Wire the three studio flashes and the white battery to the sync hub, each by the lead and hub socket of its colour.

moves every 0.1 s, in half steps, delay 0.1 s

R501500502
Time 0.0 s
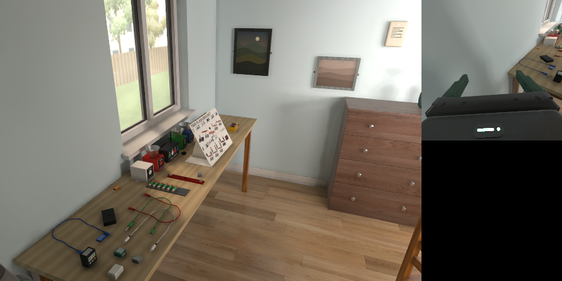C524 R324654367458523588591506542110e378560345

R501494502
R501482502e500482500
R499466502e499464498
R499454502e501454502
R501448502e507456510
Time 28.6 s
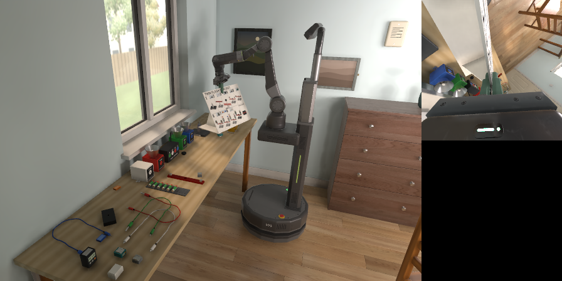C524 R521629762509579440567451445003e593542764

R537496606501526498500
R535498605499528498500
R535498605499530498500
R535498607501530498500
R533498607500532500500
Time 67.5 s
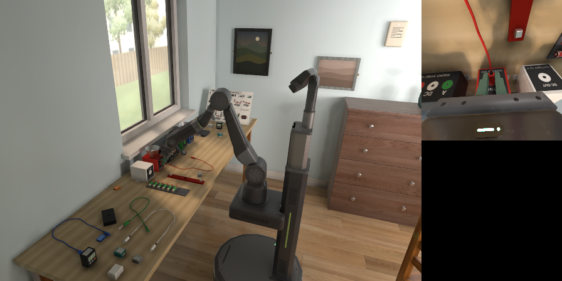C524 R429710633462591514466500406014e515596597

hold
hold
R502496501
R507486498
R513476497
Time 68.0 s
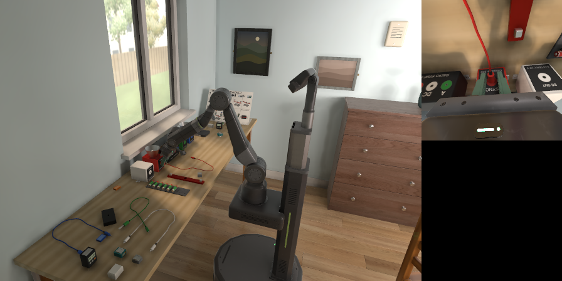C524 R429710633461591514466500406025e516596597

R522460496
R530450498500502500503
R550454514501504498500
R567468535501508498506
R579480553502510499500
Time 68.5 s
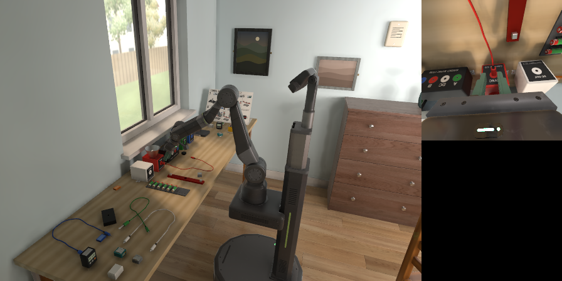C524 R436700633461591515465500406025e526591595

R583488560502512499500
R584492563501512498500
R584494565501512498505
R584494565502512499500
R582496564502512499500
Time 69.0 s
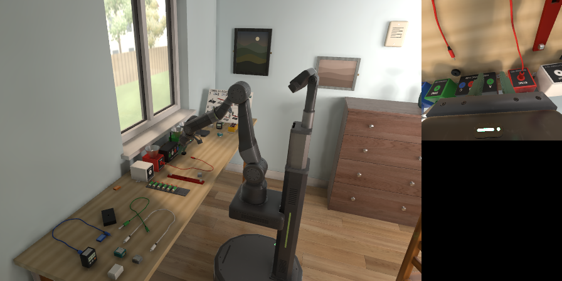C524 R457697650464591519456501410036e540587597

R574508562502512499500
R562520561500510500500
R546530552498508501500
R530530542499506502503
R517524528499504502500
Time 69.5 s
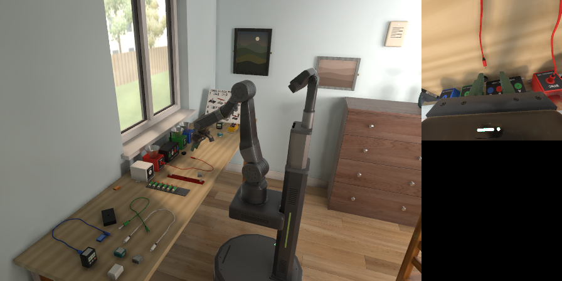C524 R475700666465591523447501415036e544587602

R512514518
R506506508500502500500
R504502501
hold
hold
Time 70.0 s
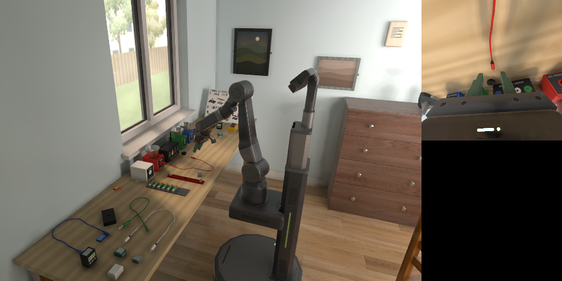C524 R478704671465591523445500416039e542587605

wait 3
R498500499
hold
hold
R501498498
hold
R501500498500500500497
R498508499
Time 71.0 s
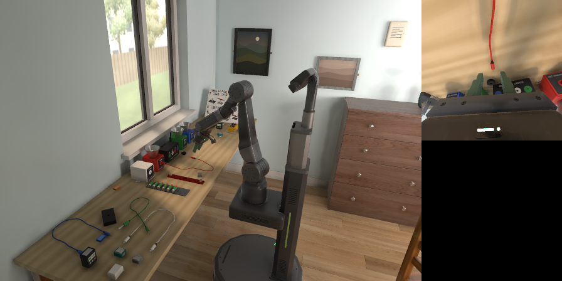C524 R478704671465591523445500416039e541588605

R493520502500498500500
R488532505500496500500
R486538504500496500492
R486536504
R488532505499498502500
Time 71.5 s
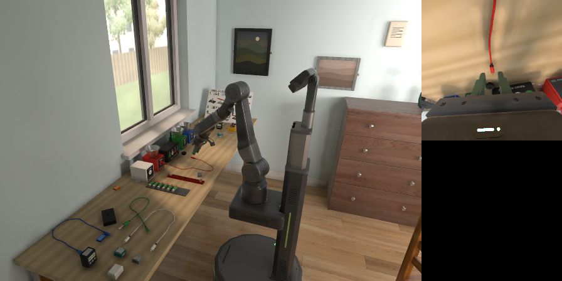C524 R475710672465591522447500415028e536590609

R490528506
R493526504
R493522504
R493518504
R495508503
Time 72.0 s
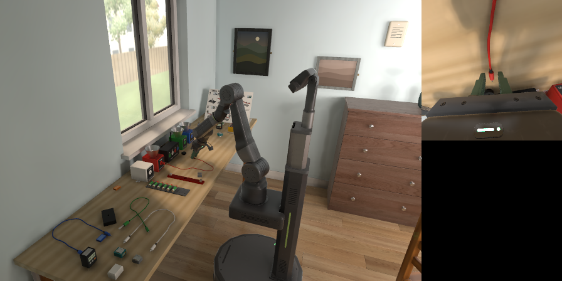C524 R472718673464591522448499415028e529593614

hold
R501500498
R501500498500500500472
hold
hold
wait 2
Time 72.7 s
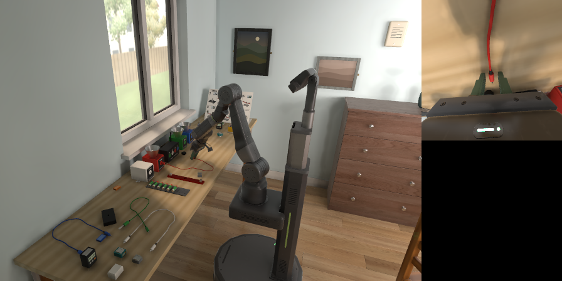C524 R472720674464591522448500415022e528594615

hold
hold
hold
R505488497
R508472494502498499500
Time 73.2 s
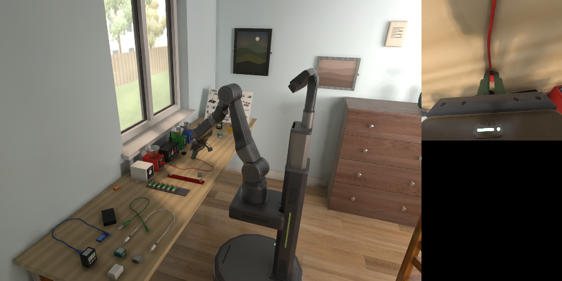C524 R472720674464591522448500415010e528594615

R513452491
R516436486500498500500
R522422473501496498500
R524414457501494496500
R529412442502494494500
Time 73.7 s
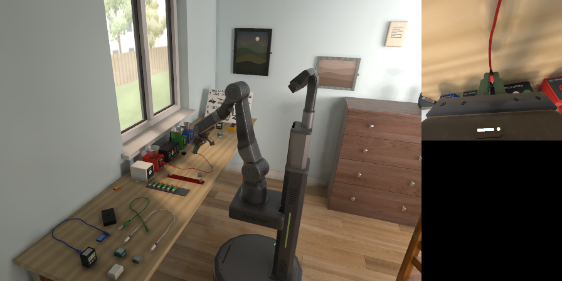C524 R475706670464591522450501414010e539588606

R530414436502496494500
R531414434502494494500
R529416433500494494500
R522412436500494494500
R512408441499494496500
